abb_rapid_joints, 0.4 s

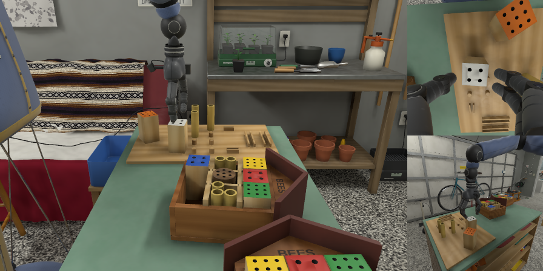R joints 113 14 -109 112 -69 16 105, 642 70 981, 0 0 -100, 13 99 0, 70, tips 0 -47 177, 15 45 178, -15 45 178. Torso joints 662. Base. Camera 719 -958 1319, 1 92 -38, 100 -1 0
MoveAbsJ [113.3,13.8,-109.5,111.9,-69.3,15.8,104.6], vmax, fine, tool0;
g_MoveTo 70.2;
Set_thumb [0.0,-47.4,176.6];
Set_index [15.2,45.4,177.9];
Set_middle [-15.2,45.4,178.3];
Set_torso [661.8];
Set_base [0.0,0.0,0.0];

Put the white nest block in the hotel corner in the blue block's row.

MoveAbsJ [112.6,13.4,-110.6,111.8,-68.2,14.8,104.6], vmax, fine, tool0;
g_MoveTo 70.9;
Set_thumb [0.0,-47.7,176.6];
Set_index [15.2,45.8,177.9];
Set_middle [-15.2,45.9,178.4];
Set_torso [660.7];
